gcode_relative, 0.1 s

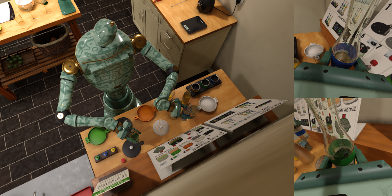R 606 -39 207, 72 60 -35, 64 -77 0, 57. L 623 339 255, 56 76 -34, 80 -60 -1, 57. Base. Camera 922 -116 1444, -40 19 -90, 44 90 0

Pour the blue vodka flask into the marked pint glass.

T1 G91 G1 X0.0 Y0.0 Z0.0 A0.0 B0.0 C0.0 S46.8
T2 G91 G1 X-12.3 Y13.5 Z10.0 A0.1 B0.0 C-1.7 S46.6
